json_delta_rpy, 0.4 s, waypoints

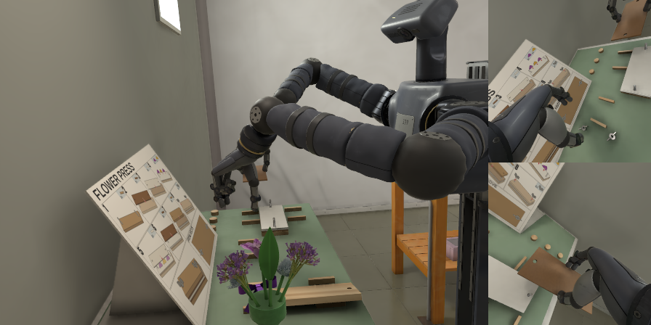R 519 -131 146, 0 0 -100, 100 3 0, 52, tips 15 14 124, 23 80 126, 6 82 125, -10 42 58, -22 41 52. L 548 205 149, 0 0 -100, -82 57 0, 69, tips 15 -5 124, 24 -89 125, 6 -89 126, -10 -40 66, -22 -39 59. Base. Camera 486 1042 423, 5 -98 -21, -100 -3 -8

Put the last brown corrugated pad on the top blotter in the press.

{"right": {"position": {"x": -35.5, "y": 91.1, "z": -48.0}, "grip": 0.40, "thumb": {"thumb_x": 0.6, "thumb_y": 6.0, "thumb_z": 0.2}, "index": {"index_x": 0.0, "index_y": -1.7, "index_z": -0.1}, "middle": {"middle_x": -0.1, "middle_y": -4.0, "middle_z": -0.2}, "ring": {"ring_x": -0.2, "ring_y": 0.1, "ring_z": -0.1}, "little": {"little_x": 0.4, "little_y": 0.0, "little_z": -0.2}}, "left": {"position": {"x": 0.2, "y": -0.2, "z": -0.2}, "thumb": {"thumb_x": 0.2, "thumb_y": 0.4, "thumb_z": 0.0}, "index": {"index_x": 0.0, "index_y": -0.2, "index_z": 0.0}, "middle": {"middle_x": 0.0, "middle_y": -0.2, "middle_z": 0.0}, "ring": {"ring_x": 0.0, "ring_y": 0.0, "ring_z": 0.1}, "little": {"little_x": 0.1, "little_y": 0.0, "little_z": 0.1}}}
